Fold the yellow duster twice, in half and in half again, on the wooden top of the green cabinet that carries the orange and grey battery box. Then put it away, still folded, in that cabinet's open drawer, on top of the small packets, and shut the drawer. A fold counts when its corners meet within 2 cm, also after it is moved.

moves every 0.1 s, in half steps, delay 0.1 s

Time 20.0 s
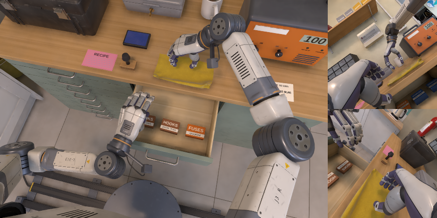C571 R508668349499600500403499524044t515517625i521576625m504576625r487577622l472579609e559626270 L477669310532562572475579444052t515487625i521420626m504420625r487419622l472417609e373673269

R519500499502530499500 L510492544484524508500i500503500m500501500
R524500500500538500500i500495500m500495500r500495500l500494500 L512488557481528511500i500503500m500503500e470442566
R524500500500538500500i500499500m500499500r500497500 L512488554479528512500t500497500i500502500
R524498500500538500500t500506499i500497500m500498500e532492476 L511488555480528513500t499500500i500501500m501500500
R524498500500538500500t500502499i500499500 L511490553481530515500t500499500m500501500
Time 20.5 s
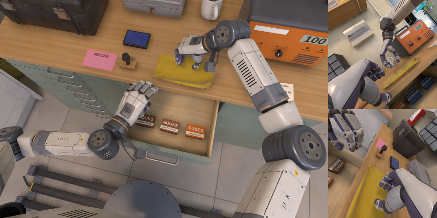C571 R512668349500600501411499546033t515523625i521571625m504571625r487571622l472572609e565626266 L480668320538572558459569440045t515483625i521423626m504423625r487423622l472421609e368663280

R523498502500538500500t500506499i500497500m500497500 L512490554481530515500
R522500500500536500500t500498500i500499500m500499500 L514492553481530515500
R522500500500536500500 L513494552484530516500
R523502502500534500500 L514496549485530517500
R520502501499534498500 L515498548485530517500e511402555
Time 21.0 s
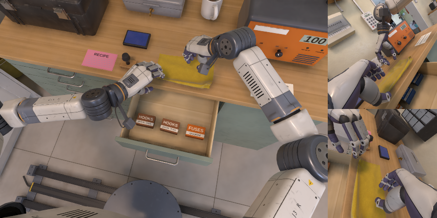C571 R518668350500600500431500572028t515526624i521569625m504569625r488570622l472572609e571625260 L483667333540585535435553445044t515483625i521424626m504424625r487423622l472421609e365644296

R520504501499534498500 L515498548485530517500
R518502502500532500500 L515502543488532518500
R518504502498530501500 L514502542490532517500
R516504502497528499500 L514502542491530518500e549408537
R514506503499528498500 L514504542492528517500e548442525
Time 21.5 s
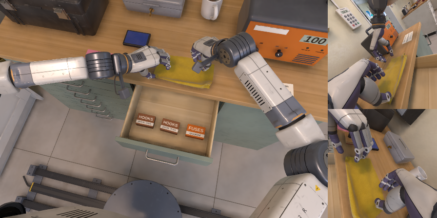C571 R524669350500600499457501590029t515524624i521569625m504569625r487570622l472572609e574624257 L487667345531594514414534463044t515482625i521424626m504424625r487423622l472421609e374614310

R514504503499528498500 L516506538495530518500
R514506503499528498500 L517508537495532518500
R514506503499526498500 L519508535495532518500
R514508503500526500500 L518510534496534519500
R514506503498528501500e501494502 L518510534498534518500
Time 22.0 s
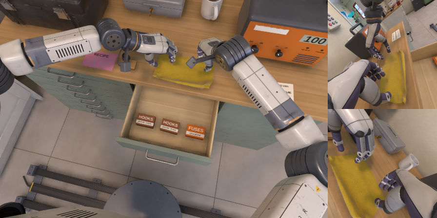C571 R527670350501600498478502598029t515524624i521569625m504569625r488570622l472572609e574624257 L490669353519598503403519484044t515482625i521424626m504424625r487423622l472421609e386613314

R516506502497528499500e499496503 L518510534501532519500
R514504503499526498500e498498504 L518510534501532519500
R511506502500524500500 L516506535502530518500
R508504502500518500500 L510504522501520512500
L504502509
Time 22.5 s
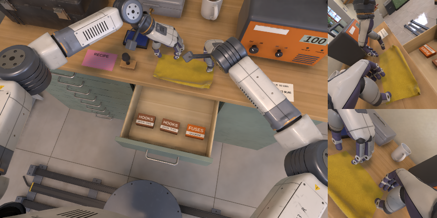C571 R530672351500600497501503600029t515524624i521569625m504569625r487570622l472572609e574624257 L494671362503600499401503512043t515482625i521424626m504424625r487423622l472421609e409615315

R500498500
hold
hold
R500524500 L501524504
R500544500 L502546506
